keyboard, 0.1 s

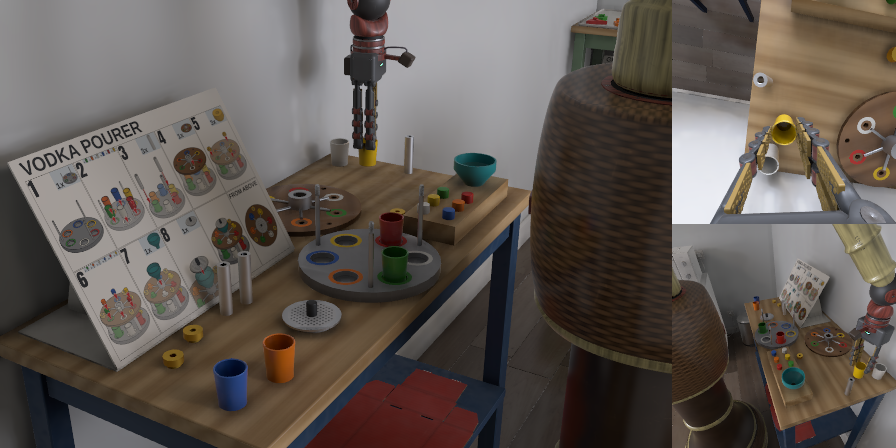R 63 546 1663, 0 100 0, -32 0 -95, 40. Camera 1448, 0 41 91, 100 1 0

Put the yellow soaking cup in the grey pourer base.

> a3 r8 s21 x3
